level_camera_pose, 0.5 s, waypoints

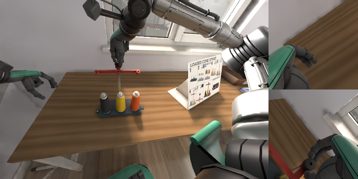R -51 184 358, 0 100 1, -50 -1 87, 27, tips 15 27 124, 24 70 125, 6 67 125, -11 43 56, -22 42 51. L -377 333 298, 22 98 -1, -3 0 -100, 58, tips 15 -10 125, 24 -83 126, 6 -83 126, -10 -40 66, -22 -40 59. Base. Head -28 34. Camera 476, 6 69 72, 100 -9 0
R487546340500600501450499587027t500500500i500500500m500500500r500500500l500500500 L406583324522598499497500400058t500500500i500500500m500500500r500500500l500500500 B500500500 E500500

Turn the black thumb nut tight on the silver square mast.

R488546340499600501400499492036t500495500i499502500m500505500r500497508l501497507 L406583325522598500498500400058t500501500 B500501501
